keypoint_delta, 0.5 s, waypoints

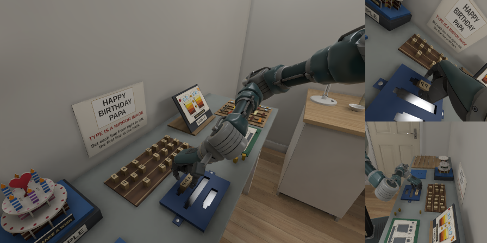R 11 441 395, -2 100 0, -82 -2 57, 23, tips 15 20 125, 15 73 125, 7 44 68, -10 41 61, -22 39 55. Base. Camera 1284, 0 49 87, 100 -1 0

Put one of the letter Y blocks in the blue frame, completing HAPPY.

R495471559497500504505500499t500501500i500499500m499500505r500500504l501500504 B500500500
